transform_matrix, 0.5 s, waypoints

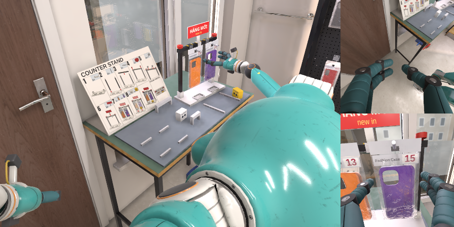R 581 -677 206, 99 -13 1, -13 -99 -1, 101, tips 0 -60 145, 12 58 147, -12 58 147. L 384 334 245, 48 -47 -74, -70 -71 0, 18, tips 0 18 145, 12 -17 147, -12 -16 147. Base. Camera -94 421 713, 56 -62 -55, -76 -65 -3
right matrix: -0.008 -0.126 0.992 0.581 -0.011 -0.992 -0.126 -0.677 1.000 -0.012 0.006 0.206; gripper: 0.101; thumb: 0.000 -0.060 0.145; index: 0.012 0.058 0.147; middle: -0.012 0.058 0.147
left matrix: 0.525 -0.704 0.478 0.384 -0.523 -0.710 -0.471 0.334 0.671 -0.002 -0.741 0.245; gripper: 0.018; thumb: 0.000 0.018 0.145; index: 0.012 -0.017 0.147; middle: -0.012 -0.016 0.147
base: 0.000 0.000 0.000

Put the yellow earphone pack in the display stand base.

right matrix: -0.018 -0.126 0.992 0.541 -0.116 -0.985 -0.127 -0.672 0.993 -0.117 0.003 0.206; gripper: 0.102; middle: -0.012 0.059 0.147
left matrix: 0.525 -0.704 0.478 0.384 -0.523 -0.710 -0.471 0.333 0.671 -0.003 -0.741 0.245; gripper: 0.017; index: 0.012 -0.016 0.147; middle: -0.012 -0.017 0.147
